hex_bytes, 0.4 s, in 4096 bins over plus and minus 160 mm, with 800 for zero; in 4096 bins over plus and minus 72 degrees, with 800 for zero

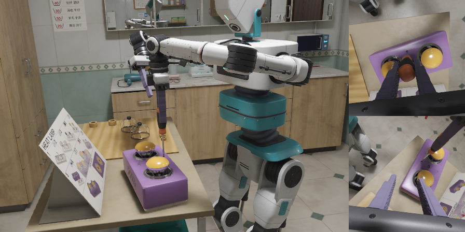R -88 318 1318, 28 82 -50, -75 -14 -65, 50. L -58 361 1127, 1 100 1, 17 1 -98, 31. Base. Camera 625, -1 30 95, 100 4 0

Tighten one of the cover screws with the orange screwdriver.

8008008008008008009C580A7F37A080380073BFF0800800800
